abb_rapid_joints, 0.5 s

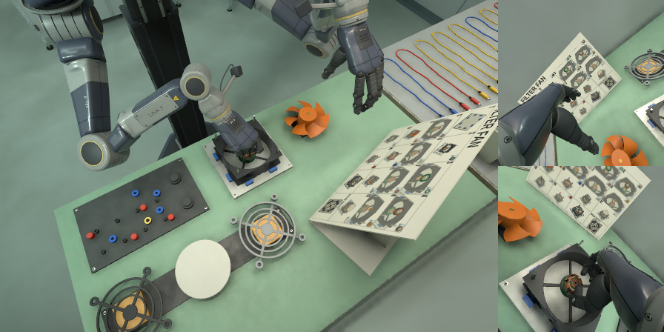R joints 16 52 -70 107 29 -89 51, 443 41 52, -3 8 -100, 94 35 0, 12, tips 18 28 107, 18 64 108, 7 45 63, -10 42 56, -22 42 51. L joints 34 71 -32 98 42 -115 23, 527 244 241, 0 0 -100, -100 0 0, 96, tips 15 12 123, 21 -106 124, 4 -106 125, -13 -107 122, -28 -104 102. Torso joints 551. Base. Camera 785 -153 680, -40 24 -88, 51 86 0
T_ROB_R: MoveAbsJ [16.0,52.5,-70.4,107.3,28.5,-89.4,51.4], vmax, fine, tool0;
T_ROB_R: g_MoveTo 11.8;
T_ROB_R: Set_thumb [17.9,27.6,106.8];
T_ROB_R: Set_index [18.0,63.7,107.9];
T_ROB_R: Set_middle [6.6,45.0,62.8];
T_ROB_R: Set_ring [-10.5,42.5,55.9];
T_ROB_R: Set_little [-22.1,42.0,51.0];
T_ROB_L: MoveAbsJ [34.0,71.3,-31.8,98.0,41.7,-115.3,23.2], vmax, fine, tool0;
T_ROB_L: g_MoveTo 96.0;
T_ROB_L: Set_thumb [15.1,12.0,123.1];
T_ROB_L: Set_index [21.1,-105.7,124.2];
T_ROB_L: Set_middle [4.0,-106.2,125.3];
T_ROB_L: Set_ring [-12.5,-106.9,121.5];
T_ROB_L: Set_little [-28.1,-104.4,102.2];
Set_torso [550.8];
Set_base [0.0,0.0,0.0];

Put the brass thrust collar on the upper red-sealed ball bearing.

T_ROB_R: MoveAbsJ [29.0,53.7,-66.6,113.1,38.7,-90.4,37.5], vmax, fine, tool0;
T_ROB_R: g_MoveTo 12.0;
T_ROB_R: Set_thumb [16.9,27.7,106.8];
T_ROB_R: Set_index [17.5,65.2,107.9];
T_ROB_R: Set_middle [6.6,44.0,72.7];
T_ROB_R: Set_ring [-10.4,40.4,63.4];
T_ROB_R: Set_little [-21.7,39.7,56.9];
Set_base [-0.1,0.0,0.0];
